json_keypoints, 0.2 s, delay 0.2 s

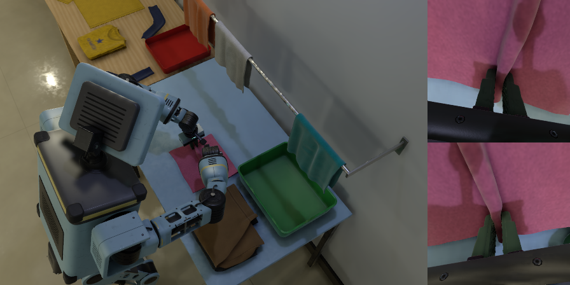R 520 14 17, 9 0 -100, 100 0 9, 10. L 520 210 17, 8 0 -100, -100 1 -8, 12. Base. Camera 45 -789 1730, 28 47 -84, 86 -51 -1
{"right": {"points": [509.4, 13.6, 136.8, 504.7, 13.6, 16.0, 534.9, 13.5, 18.6]}, "left": {"points": [510.3, 210.5, 136.5, 504.4, 210.2, 15.6, 535.9, 209.8, 18.2]}, "base": [0.0, 0.0, 0.000]}

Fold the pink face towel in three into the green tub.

{"right": {"points": [510.3, 13.0, 133.9, 506.6, 13.1, 13.3, 531.8, 13.0, 15.2]}, "left": {"points": [510.4, 212.0, 133.6, 506.8, 210.9, 12.9, 532.3, 210.7, 14.9]}, "base": [-0.2, -0.2, 0.000]}
